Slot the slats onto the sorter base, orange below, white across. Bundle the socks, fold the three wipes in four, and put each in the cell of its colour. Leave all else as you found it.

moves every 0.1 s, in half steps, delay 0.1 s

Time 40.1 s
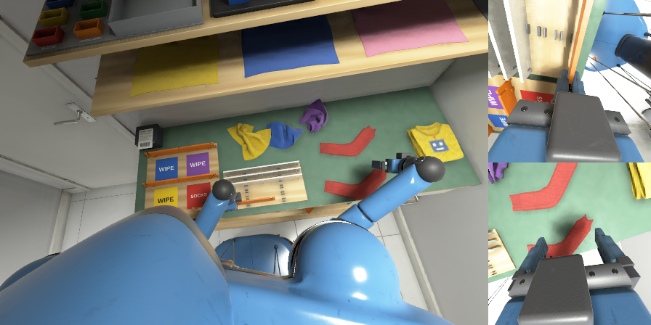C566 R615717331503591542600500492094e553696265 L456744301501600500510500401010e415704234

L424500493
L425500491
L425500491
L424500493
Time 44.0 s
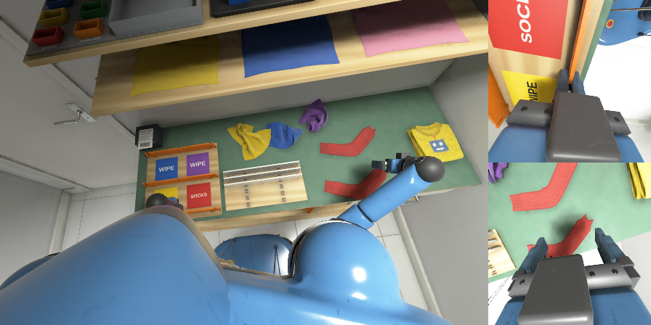C566 R615717331503591542600500492094e553696265 L396754294500600500510500401010e419703218

hold
L500500500500500500510
hold
hold
hold
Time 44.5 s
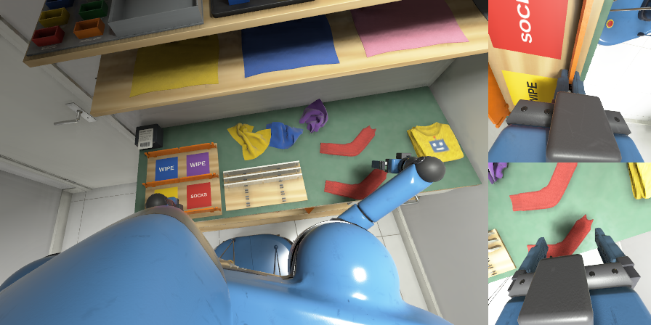C566 R615717331503591542600500492094e553696265 L396754294500600500510500401012e419703218

hold
hold
hold
hold
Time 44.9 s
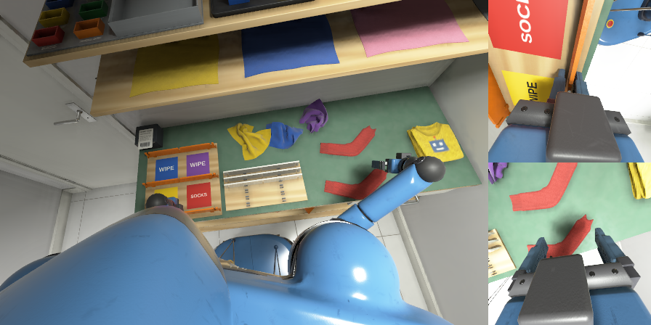C566 R615717331503591542600500492094e553696265 L396754294500600500510500401020e419703218

hold
L500486500
L500470500
L500452500
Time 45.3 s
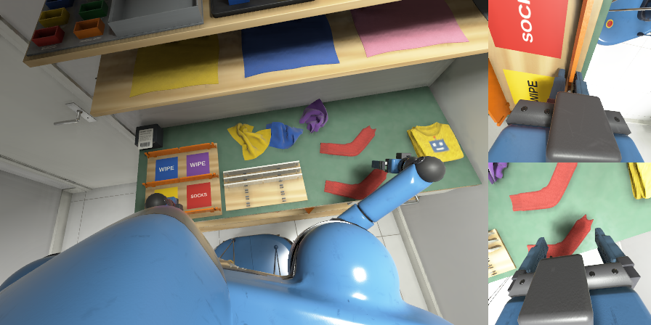C566 R615717331503591542600500492094e553696265 L396751294500600500510500401020e419703218

L508440501
L536448514
L565466524
L581484528
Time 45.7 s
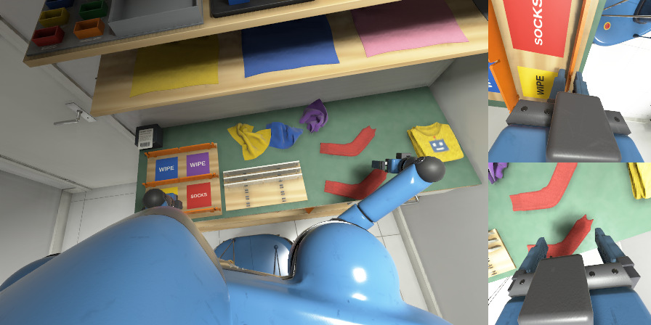C566 R615717331503591542600500492094e553696265 L406740298500600500510500401020e417703221

L589494530
L591498530
L589500530
L588500532
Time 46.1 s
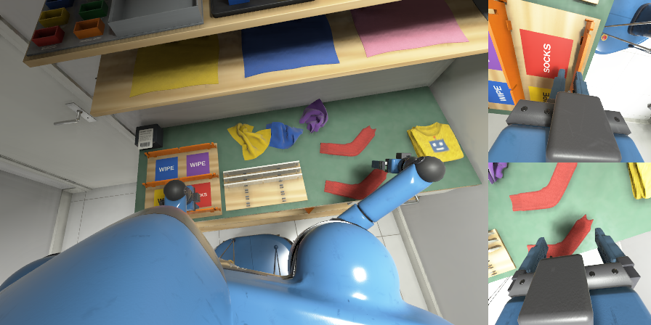C566 R615717331503591542600500492094e553696265 L425739304499600500510500401020e414704227

L590500532
L590500532
L590500532
L590500532
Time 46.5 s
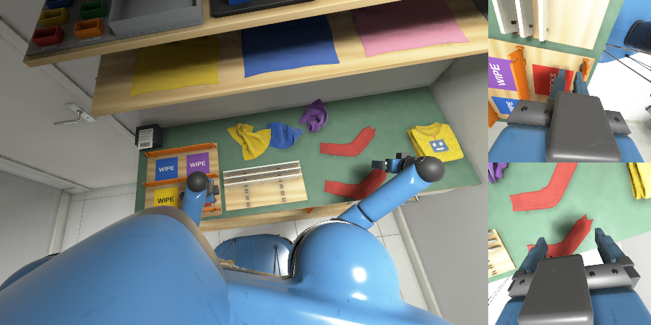C566 R615717331503591542600500492094e553696265 L445739311500600500510500401020e416704239

L591500530
L589500530
L588498532
L588498532
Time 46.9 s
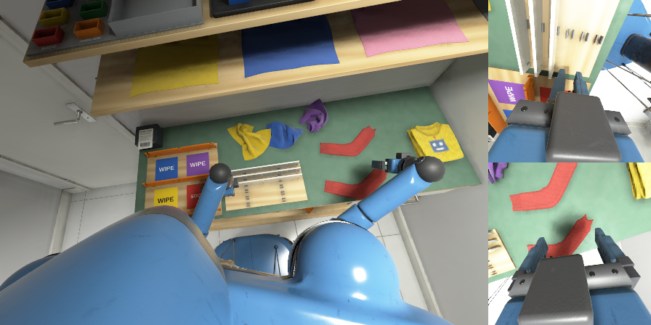C566 R615717331503591542600500492094e553696265 L462739317500600500510500401020e424702250

L590500532
L588500532
L589498530
L589498530
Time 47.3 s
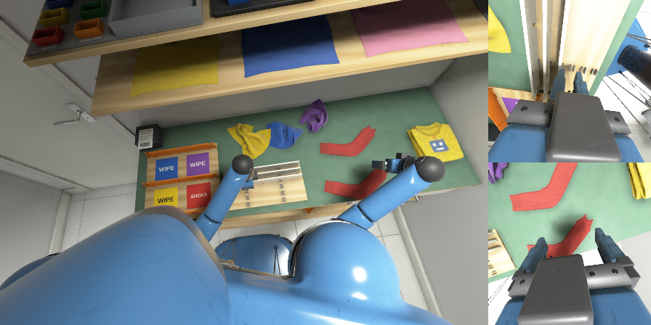C566 R615717331503591542600500492094e553696265 L482739324500600500510500401020e435697261

L587500529
L573508525
L556520521
L529528510
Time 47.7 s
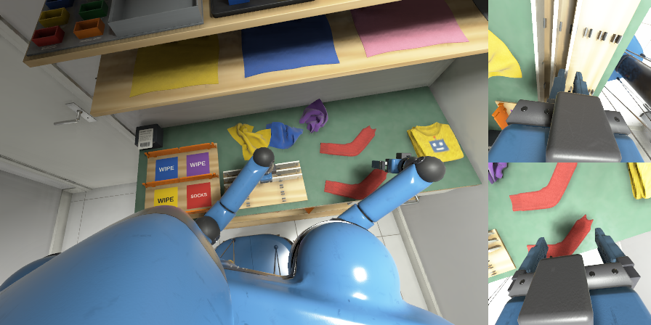C566 R616717331503591542600500492094e553696265 L499742330500600500511500401020e446691270

L508528503
L498518500
hold
hold
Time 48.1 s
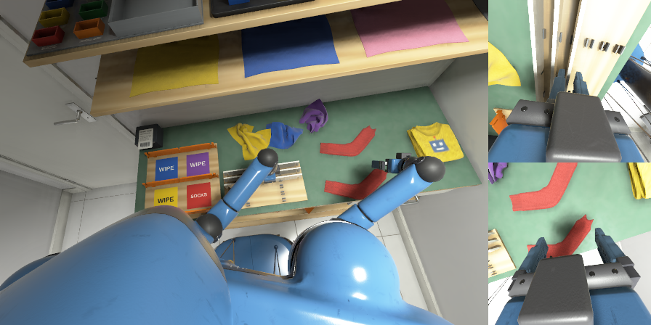C566 R615717331503591542600500492094e553696265 L499745330500600500511500401020e446690270

hold
hold
L500516502
L500532502
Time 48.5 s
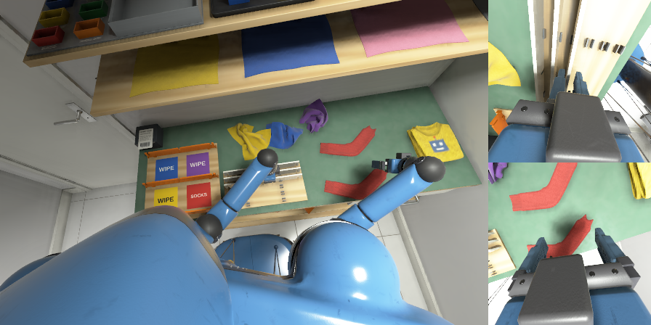C566 R616717331503591542600500492094e553696265 L499748330500600500510500401020e446690270

L500536502
L500534500
L500520500
hold
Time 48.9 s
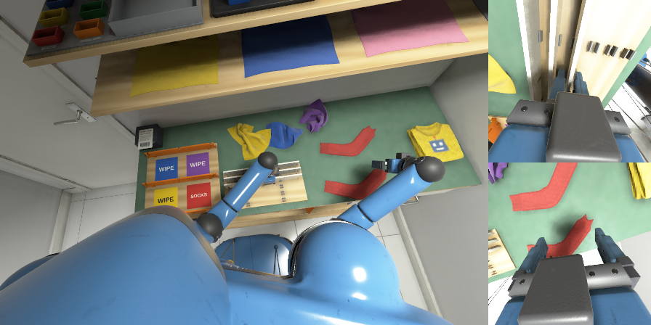C566 R615717331503591542600500492094e553696265 L499754330500600500510500401020e447690270

hold
hold
L498500500500500500480
hold
L500500500
